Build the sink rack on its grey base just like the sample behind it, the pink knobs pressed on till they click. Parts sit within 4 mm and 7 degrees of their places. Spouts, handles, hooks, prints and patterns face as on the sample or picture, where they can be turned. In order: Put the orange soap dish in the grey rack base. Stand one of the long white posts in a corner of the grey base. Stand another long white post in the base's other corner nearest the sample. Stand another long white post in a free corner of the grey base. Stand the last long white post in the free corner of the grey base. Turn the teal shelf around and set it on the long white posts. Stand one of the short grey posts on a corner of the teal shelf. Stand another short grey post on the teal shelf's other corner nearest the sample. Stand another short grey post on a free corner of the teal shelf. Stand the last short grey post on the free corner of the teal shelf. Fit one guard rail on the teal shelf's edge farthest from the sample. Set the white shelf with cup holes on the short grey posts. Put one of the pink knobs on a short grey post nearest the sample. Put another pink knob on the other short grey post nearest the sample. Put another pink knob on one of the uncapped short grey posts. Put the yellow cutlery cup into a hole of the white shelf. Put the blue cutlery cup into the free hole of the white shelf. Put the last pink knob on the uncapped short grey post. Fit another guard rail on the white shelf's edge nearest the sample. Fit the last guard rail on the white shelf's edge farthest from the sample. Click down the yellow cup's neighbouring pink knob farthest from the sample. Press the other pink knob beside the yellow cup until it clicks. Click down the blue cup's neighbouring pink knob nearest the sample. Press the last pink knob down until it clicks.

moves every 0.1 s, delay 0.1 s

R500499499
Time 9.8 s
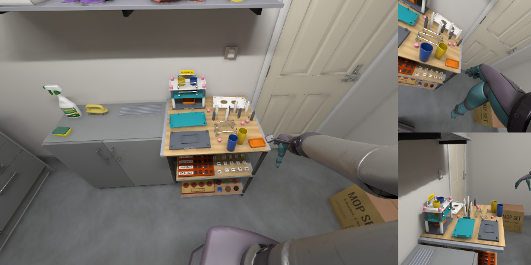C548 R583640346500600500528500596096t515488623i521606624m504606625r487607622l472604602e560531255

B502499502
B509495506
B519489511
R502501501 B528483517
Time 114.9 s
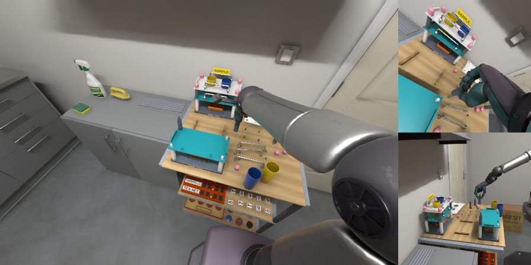C548 R537619369502600505528495596011t516532623i523558625m505557625r490542556l478542551e539533259

R475491485500500500500t503532485
R487499492t502525490i497487495m498487493
R494503496t502523491i496490496r500501500
hold
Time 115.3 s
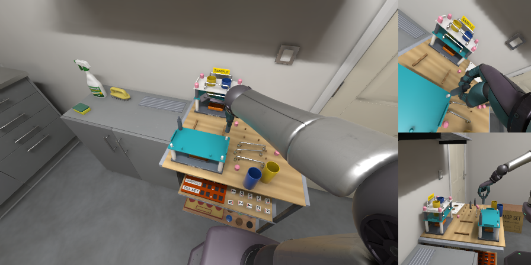C548 R529616364502600505528495596011t514532623i525557625m508559625r490543556l478542551e541533254

Rt504522492m498487494
hold
Rt504523491i497488495
hold
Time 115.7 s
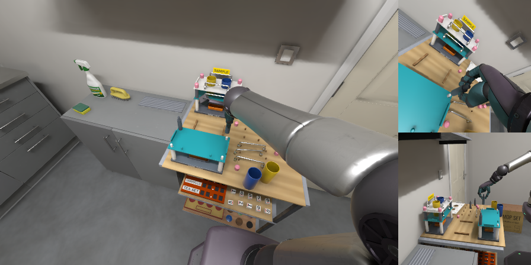C548 R529617364502600505528495596011t515531623i524557625m507558625r490543556l478542551e540533254

hold
Rt504525490m498486493
hold
R502500499
hold
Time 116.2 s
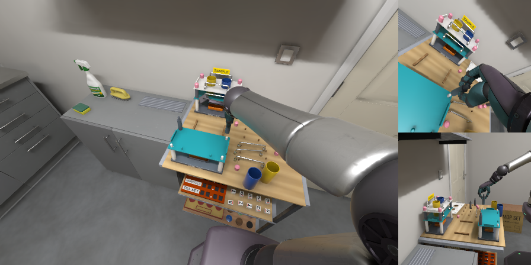C548 R529617364502600505528495596011t515532623i524557625m506558625r490543556l478542551e540533254

hold
hold
R502511498500500499500
R503521498500500498500
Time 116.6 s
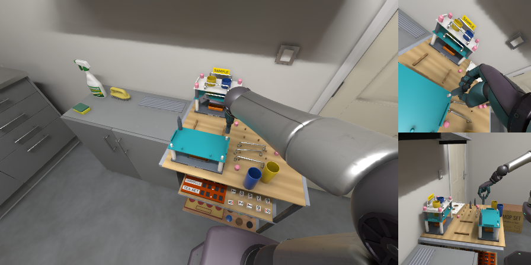C548 R529617364502600505528495596011t515532623i524557625m506557625r490543556l478542551e540533254

R503523498
R502518498
R501512499
R501510498
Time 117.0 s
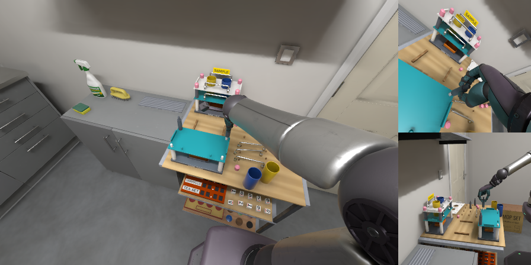C548 R530623364503600504528495596011t515532623i524557625m506557625r490543556l478542551e539533256

R501508499
R501507499
R501505499t502525491i497487495m499488494
Rt502527489i497486494m499487493
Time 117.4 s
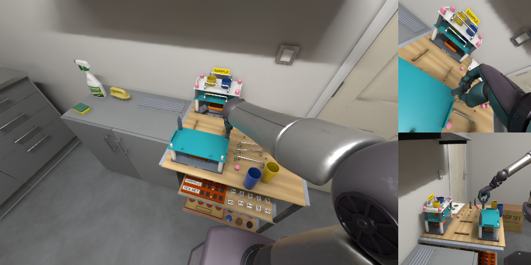C548 R530626364503600505528495596011t515532623i524557625m506557625r490543556l478542551e538533258

Rt503530487i496484494m499485492
Rt504534484i496483492m499483490
Rt505535483i496482492m499482490
hold
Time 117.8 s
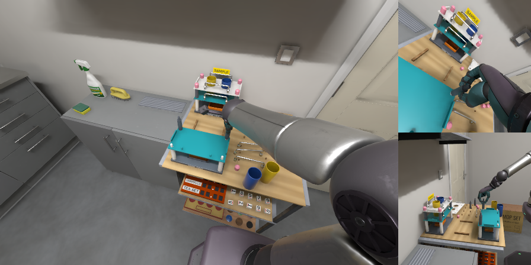C548 R530626364503600505528494596010t515532623i523557625m507557625r490543556l478542551e538533258

Rt505534484m498483490
R500503499500500499500
R500505499499501498500t504533485i497483493m497483491
R500507499t504532486i497484493m495483491
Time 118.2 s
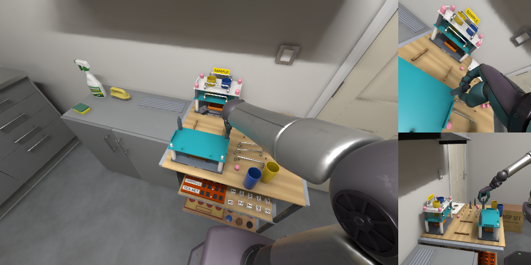C548 R530626364504600505528494596011t515531623i523557625m510558625r490543556l478542551e538533258

R501510498t505530487i498485493
R501511498m500485492
R501511498t505530487i497484493
Rt505532485i496482492
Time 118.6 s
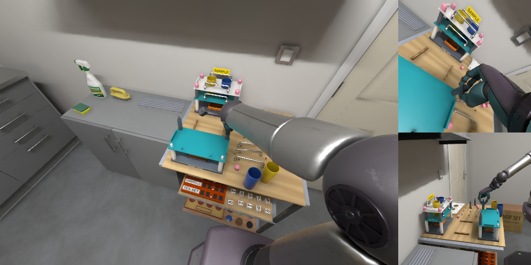C548 R529628364505600504528495596009t514533623i524558625m503555624r490543556l478542551e538533260

Rt505533484i496481491m502486492
Rt505534484i496480491
hold
R502504499t505534483i495479490
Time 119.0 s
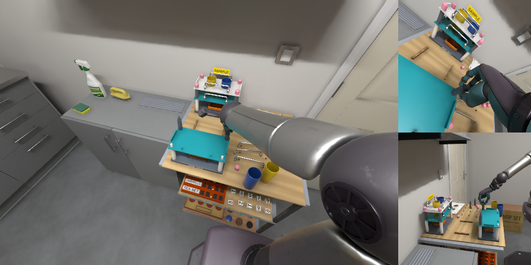C548 R529629364505600504528494596007t514534623i524558625m501554623r490543556l478542551e537534260

hold
Rt503525490i494485493m504488493
R501501499t501507498i495497499m502496498
R501499499t500497501i498504501m499499500
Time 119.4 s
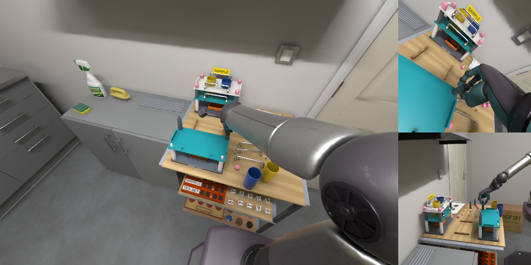C548 R529629364505600504528495596005t513536622i526556624m502556624r490543556l478542551e537534260

Rt501495500i500504500m499500499
R502498499t501493500i500506500m499502499
Rt501483501i500519500m499517500r500498503l501498503
R501495499t501473502i498533500m503535501r500496505l500499503
